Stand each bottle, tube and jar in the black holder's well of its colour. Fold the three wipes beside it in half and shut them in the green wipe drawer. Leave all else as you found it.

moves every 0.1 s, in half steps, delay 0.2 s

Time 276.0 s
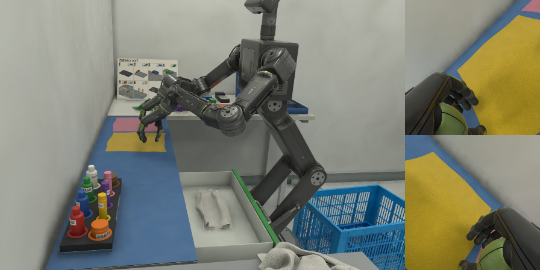C519 R441616630501600500404501473033t515523625i521570625m504571625r488571622l472573609e502583703 L449618579500600500600500502032t515477625i521430625m504430626r487429622l473427609e528578525

R464510495 L458508504500502502500
R476518498500502502500 L470516503
R486522497 L481522503
R494524499 L492524500
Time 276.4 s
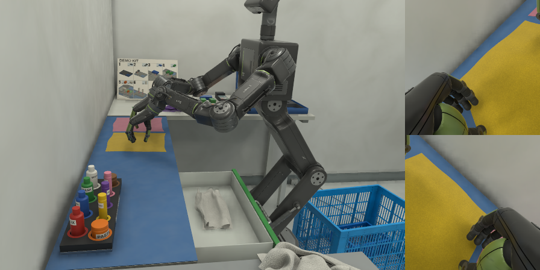C519 R431618628501600500404501474033t515523625i521570625m504571625r488571622l472573609e498582698 L438619580501600500600499500032t515477625i521430625m504430626r487429622l473427609e522576531

R500522500 L498522500
R502518500 L500518500
R502512500 L502514500
R502504500
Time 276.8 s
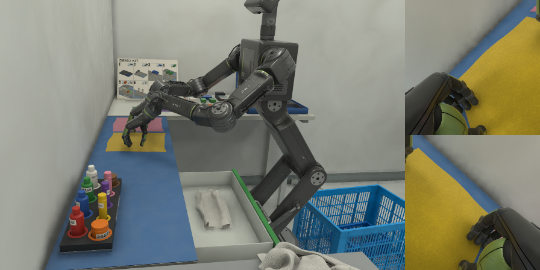C519 R429623628500600500403500474033t515523625i521570625m504571625r488571622l472573609e499583696 L435624580500600500600500500032t515477625i521430625m504430626r487429622l473427609e521577533

hold
L502498500
hold
hold
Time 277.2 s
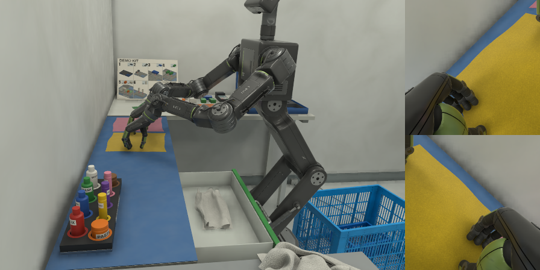C519 R429625628500600500403500474033t515523625i521570625m504571625r488571622l472573609e500584696 L435627580500600500600500500032t515477625i521430625m504430626r487429622l473427609e522578534

hold
R502498499 L502498499
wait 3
R502500500
R502502500 L504500499
R502502499 L504504499
R502504499 L504504501
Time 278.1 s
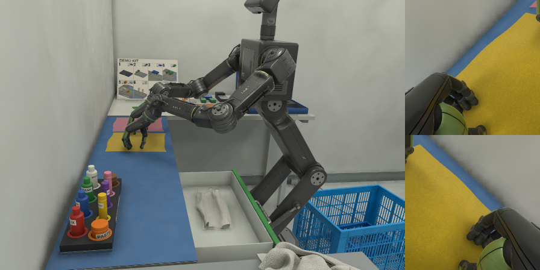C519 R429625627500600500403500474032t515523625i521570625m504571625r488571622l472573609e500584696 L435627580500600500600500500032t515477625i521430625m504430626r487429622l473427609e522578534

hold
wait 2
Rt501506500i500496500m500496500r500495500l500495500 Lt501494500i500504500m500506500r500506500l500504500
hold
Ri500495500m500496500r500495500l500495500 Li500504500m500506500r500506500l500505500
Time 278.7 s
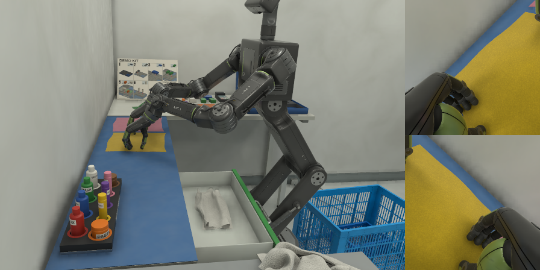C519 R429625627500600500403500474033t514523624i521570625m504570625r488571622l472573609e500584695 L436627580500600500600500500032t514477625i521430625m504430626r487429622l473427609e522579534

R502504500t501502499i500495500m500496500r500494500l501494500 Lt501493499i500504500m500506499r500506500l500505500
Ri500495500m500496500l501494500 Lt501493499i500504500m500506499r500506500l500505500
Ri500494500m500496501r500494500l500494500 Li500504500m500505500r500506500l500505500
Ri500494500m500496500r500494500l500495500 Lt501493499i500505500m500504500r500506500l500505500
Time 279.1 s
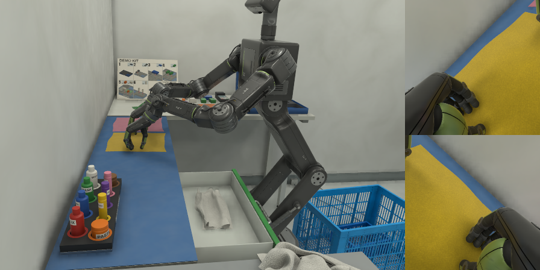C519 R429625627500600500403500474027t514524625i521566626m504566625r488564622l472566609e500584695 L436627580500600500600500500024t514475625i521435625m504437625r487437622l473433609e522579534

Ri500493499m500495500r500494500l500494500 Lt501493499i500505500m500504500r500506500l500505500
Ri500494499m500494499r500494500l500494500 Lt501493500i500505500m500505500r500506500l500506500
Ri500497499m500495500r500494500l500494500 Lt500493500i500505500m500505500r500506500l500506500
Rm500495500r500494500l500494500 Lt501492499i500505500m500505500r500506500l500506500
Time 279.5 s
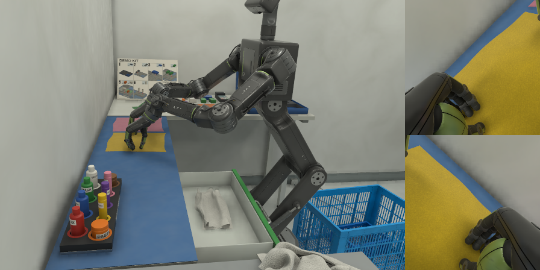C519 R429625627499600499403499474021t515526624i521562626m504560625r487557622l472559610e500584695 L436627580500600500600500500016t515472625i521440625m504443625r487444622l472439609e522579534

Rm500495500r500494500l500494500 Lt501490499i500505500m500505500r500505499l500506500
Rm500495500 Lt501490499i500505500m500505500l500506500
Rm500495500 Lt500490499i500506499m500504500
Rm500495500 Lt500490499i500506499m500503500
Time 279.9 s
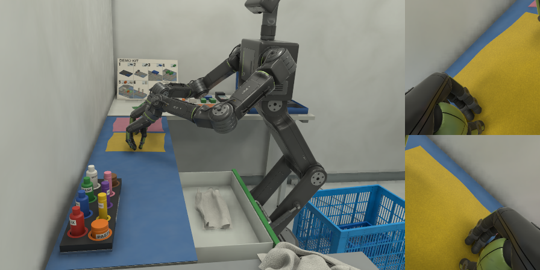C519 R429625627499600499403499474017t515525624i521562626m504554625r487549622l472551610e500584695 L436627580500600500600500500007t515469625i521446626m504449625r487452622l472447610e522579534

Rt500506500i500496499m500499500r500502499l501502500 Lt500490499
Rt501512498i500493498m501499498 Lt500489499
Rt500507501i500495500m500497500r500499500l500499500
Rt500505501i500497501 Lt501487496i499503499m500502499
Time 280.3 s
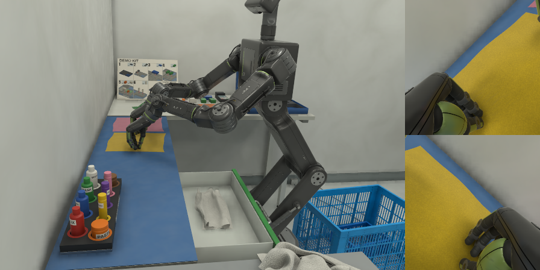C519 R429625627499600499403499474013t515527624i521560626m504549626r487548622l472549610e500584695 L436627580500600500600500500000t514464626i521453625m504453626r487453621l472451610e522579534

Rt499503501i500502500 Lt502480494i499506498m500503498
Rt500506500 Lt502477492i499508497m501504498
Rt500506500 Lm501504498
Rt500507500
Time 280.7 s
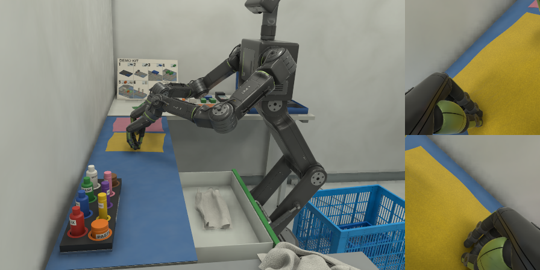C519 R429625627499600499403499474001t515535625i521557626m504546626r487547622l472549610e500584695 L436627580500600500600500500000t514461626i521453625m504454625r487453621l472451610e522579534

Rt500504499r500501500l500501500
Rt501510497i500496500m501498499
Rt501515494i500493498m501497498r500500499
Rt502518494i500493498m501496498
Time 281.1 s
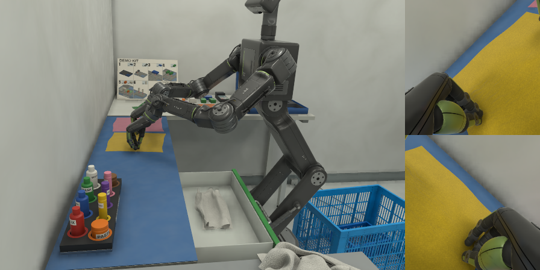C519 R429625627500600500403500474000t515538626i521559625m504546626r487547622l472549610e500584695 L436627580500600500600500500000t514459626i521453625m504453626r487453621l472451610e522579534

Rt501513495m500497498
Rr500500501
hold
hold
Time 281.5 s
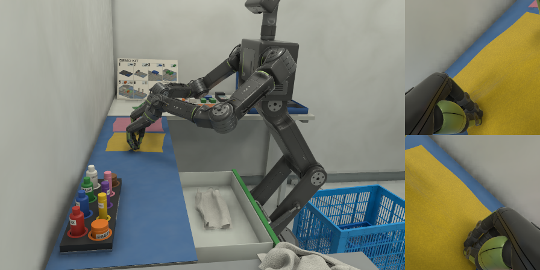C519 R429625627500600500403500474000t516545623i521555624m504545624r487547621l472549610e500584695 L436627580500600500600500500000t514459626i521453625m504453626r487453621l472451610e522579534

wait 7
R502494500 L500494498
R502486500 L500486498
R502480500500500502500i499495498 L496478499500500502500
R502478500499500506500t500509496 L496476501499500504500t503481493
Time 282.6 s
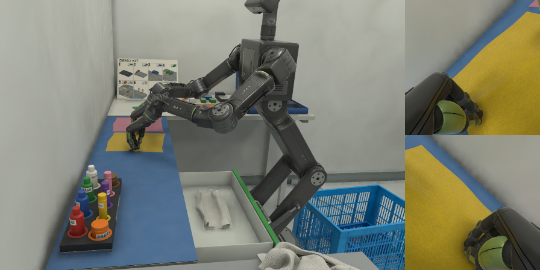C519 R429625627500600500403500474000t516546623i521556625m504545624r487547622l472549610e500584695 L436626580500600500600500500000t514459626i521453625m504453626r487453621l472451610e522579534

R504480501498500508500 L496480501500500506500
R504484501498500510500m500500499r500502500 L494484499t501497499i500498501m500496500r500496500l500498500
R501490502m500502499r500504500l500503500 L496492499500500502500t501498499i500497501l500496500
R500496500
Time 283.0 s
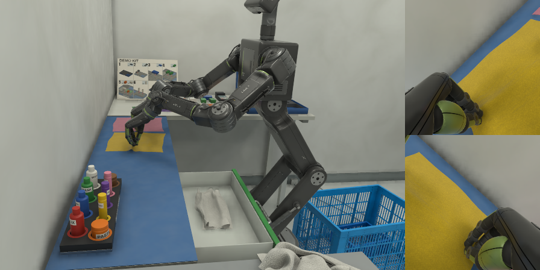C519 R429621627496600499403496474000t516546623i521556625m504545624r487547622l472549610e500584697 L434623580497600500600503500000t514459626i521453625m504453626r487453621l472451610e522578533

R500498500t500505498i500496499 Lt501496499i499501500
Rt499498501i500499500m500502501 Lm500500499
Rt499497501i500501500l500501500
R502500500t499491502i500505501m500508502r499506501l499507501 L500498500t501502500i500494501m499494501r500494501l499494501
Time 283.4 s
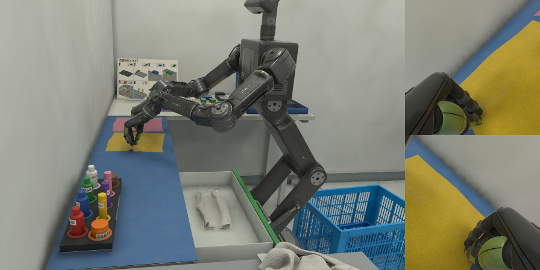C519 R429621627494600498404494474000t516547622i521557625m504547624r487551622l472552610e500584697 L433622580497600500600503500000t514459625i521449626m504449626r487449621l472447610e521577533

R502502500t499479502i500514501m500521503r499518501l498517501 L498500500t501515500i501484502m499482502r500485501l499485501
R502504500t500476502i500518501m499531503r500527500l500526500 L496500499t501523499i501474500m500473500r500474501l500476500
R502502500t500476500i500517500m500520500r501522499l501519500 L496500499t501524499i500476500r501481500
R502502500m501512498r501511499l501511499 L496500499t500515499i500484498m500487499
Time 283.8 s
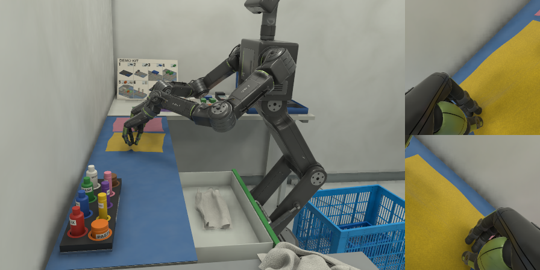C519 R429621627494600498404494474017t515532625i521566626m504562627r487563623l470564611e500584697 L433623580497600500600503500012t515467626i521443627m503438626r487439622l471437611e521577533

R502502500i500505499r500505499l501506499 L498500500i500492498r500494499l501493499
R502504500m500503499 L498502500
Rr500502500 L500504500
R502502499 L500504500e496496499
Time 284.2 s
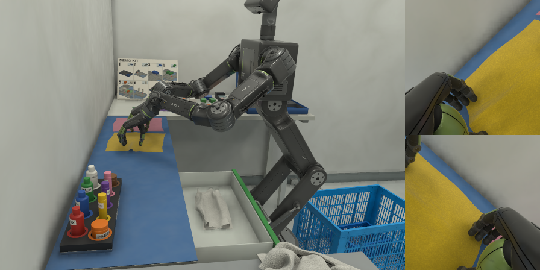C519 R429622627494600498404494474051t515514625i521580625m504579625r487580622l472581610e500584697 L432623580497600500600503500050t515486625i521421626m504420625r488422622l472420610e521577534

R502502499e496496501 L502504500
R502504500 L500504500
L502504500
R502502500 L502504500
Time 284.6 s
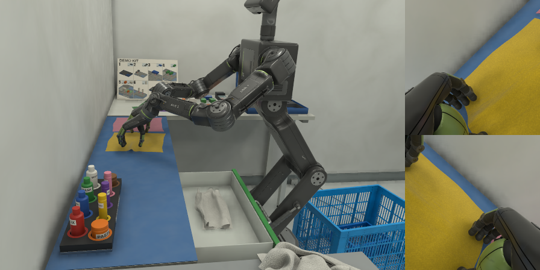C519 R429623627494600498404494474052t515513624i521580625m504580625r487581622l472583610e500584697 L431624580497600500600503500051t515486624i521421625m504420625r487420622l472418609e520577534

R502502500 L502504500
R504502501 L502504500
R502502500 L502504500
R502502500
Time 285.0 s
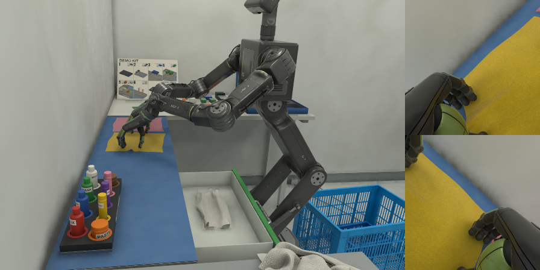C519 R429624627494600498404494474052t515513624i521580625m504580625r487581622l472583610e500584698 L431626580497600500600503500051t515486624i521421625m504420625r487420622l472418609e520577534

hold
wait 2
R502500500 L502500500
R502502500 L502502500
R502504500 L504504501
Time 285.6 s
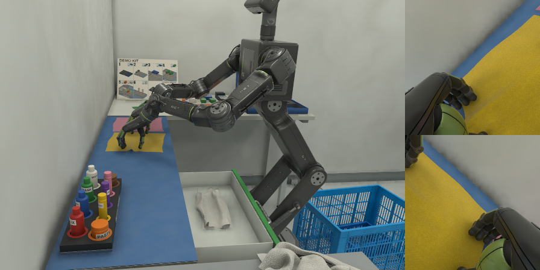C519 R429625627494600498404494474052t515513624i521580625m504580625r487581622l472583610e501585698 L431626580497600500600503500051t515486624i521421625m504420625r487420622l472418609e520577535

R502506500 L502504499
hold
hold
hold
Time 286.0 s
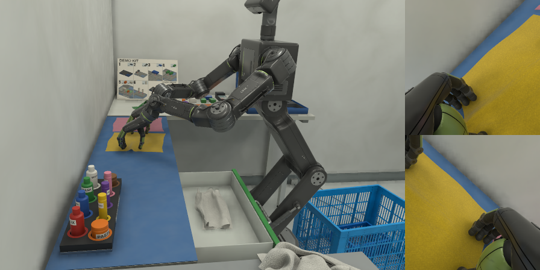C519 R429625627494600498404494474052t515513624i521580625m504580625r487581622l472583610e501585697 L431627580497600500600503500051t515486624i521421625m504420625r487420622l472418609e521578535

R500506500t500512500i500488500m500488500r500488500l500489500 Lt500487500i500512500m500512500r500512500l500512500
R498506500
R496506499t500509500i500489500m500489500r500489500l500490499 Lt500494500i500504500m500505500r500505500l500505500
R494506500t501508499i500501500m500501500r500496500 Lt501492499i500501500m500501500r500505500l500504500
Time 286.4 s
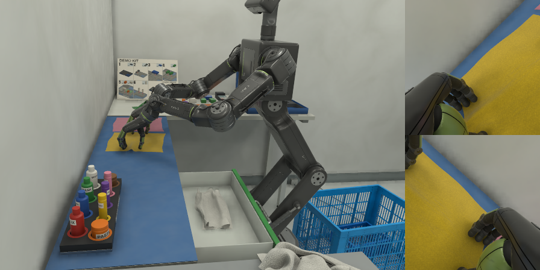C519 R429625627495600498404494474045t514514625i521574625m504574625r487575622l472576610e500585697 L432627580497600500600503500042t514484625i521427625m504426626r487426622l472425609e520578535

R492506500t502516497i500498499m500500499r500497500l500497500 L498504500t501486497i499504499m501502499r500504500l500504500
R492506500t502523496i500495499m500498499r500498500l500498500 Lt502479495i499509498m501505498r500505500
R494504499t502523496i500493499 Li500508498r500503500l500503500
R496502499t501518497i500494499m500497500r500498500l500498500 Lt501489497i500506499m500504499r500503500l500503500
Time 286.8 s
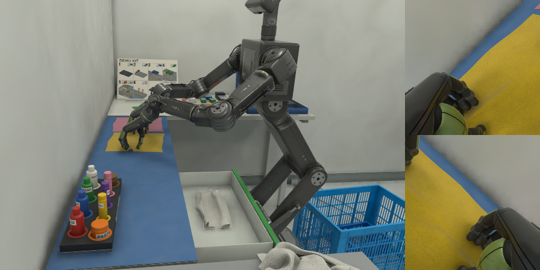C519 R428625627495600498404495474036t515518624i521568625m504569625r487567622l472569609e500584696 L432627580497600500600503500026t515472624i521433625m504431625r487433622l472431609e520578535

R497500497t501511498i500495499m500496500r500496500l500496500 Lt500497500r500503500
R498498500t500503500i500497500r500495500l500495500 Lt499513504i500494502m500499502r500497500l500497500
R500498500t499495502i500500501r500495500l501495500 Li500492502
Rt499493502r500496500l501496500 Li501492502
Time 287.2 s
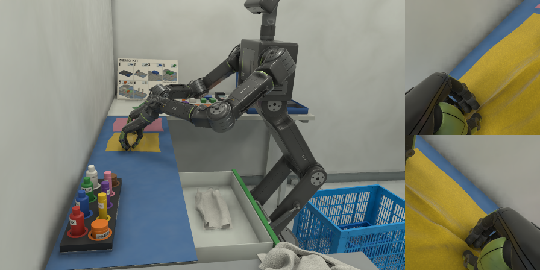C519 R426626627495600498404494474008t516539621i521560624m504564624r487564622l472566609e500584696 L431628580497600500600503500007t516459621i521439624m504435624r487437622l472434609e521578535

Rt499494502m500499501r500497500l500497500 Lt499508502i500497501
Rt499494502i500501501r500498500l500498500 Lt499508502i500501500
Rr500498500l500498500 Lt499508502
R502498500m500499500 L502498500t499508502
Rt500496501i500499500r500498500l500498500 Lt499508501
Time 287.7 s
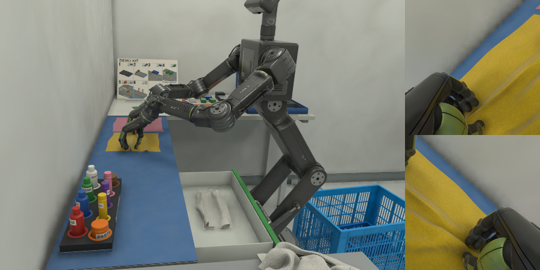C519 R426625627494600498404494474012t516535623i521562625m504562625r487558622l472560609e500584696 L431627580497600500600503500022t516470624i521432626m504433626r487433622l472431609e520578535

Rt500497501m500499500
Rm500499500
hold
hold
R502502500r500499500l500499500 L504502499
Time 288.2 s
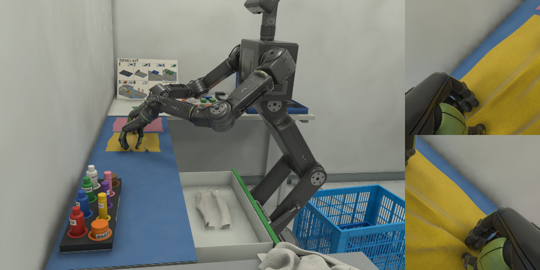C519 R426625627494600498404494474011t516535623i521561625m504561625r487556622l472558609e500584696 L431627580497600500600503500027t515475625i521433625m504433626r487433622l472431609e520578535

R502504500 L504504499t499503501
hold
L502504500t499503501
hold
Lt500503500
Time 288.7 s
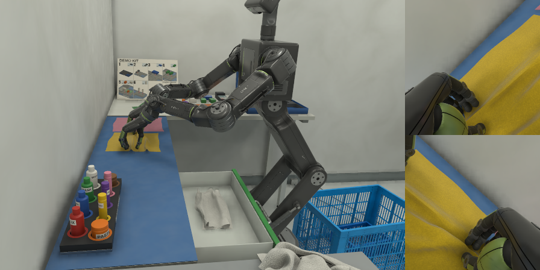C519 R426625627494600498404494474011t516535623i521561625m504561625r487555622l472557609e500584696 L431627580497600500600503500026t515474625i521433625m504433626r487433622l472431609e520578535

Rt500499501i500498500m500499500 Lt501495500i500505500m500505500r500505500l501506500
Rt500504499i500496499m500497499 L500506498t501494500
Rt501510498i500493498m500496499 L499506498i500505500m500506500r500505500l500506500
Rt501512496i500493497m500496498r500499500l500499500 L496506499t501492499i500506500m500506500r500506500l500505500
R498502500m500497499 L494506499t500491499i500505500m500506500r500505500l500505500
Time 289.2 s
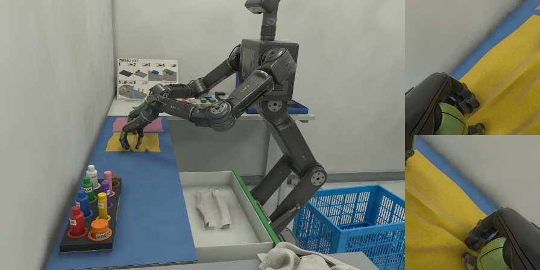C519 R426625627494600498404494474009t515535623i521559625m504560625r487555622l472557609e500584695 L431627580497600500600503500022t514473625i521437626m504437626r487436622l473435609e520578535

Rt501508497i500496499m500497499r500498500l500498500 L494506499t501490499i500506500m500506500r500506500l500506500
R496500499 L494506499t501489499i500506500m500506500r500506500l500506500
L495506497t501488499i500506500m500506500r500506500l500506500
Rt501509497 L495506497t501487498i500507499m500506499r500506500l500506500
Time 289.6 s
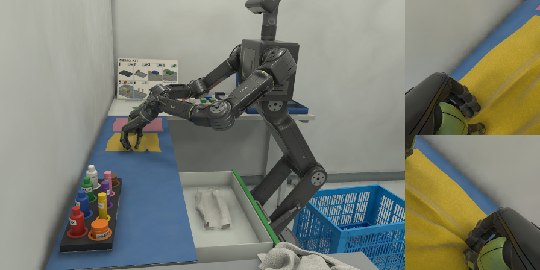C519 R426626627494600498404494474001t516540622i521555624m504557624r487554622l472556609e500584695 L431627580498600500600502500014t514473626i521443626m504444626r487443622l472442609e520577536

Ri499496499m501498500 Lt501487498i500507498m500506499r500506500l500506500
Rr500499500 Lt500487499
Ri499495499m500497500l500499500
Rt501510497 Lt501488498
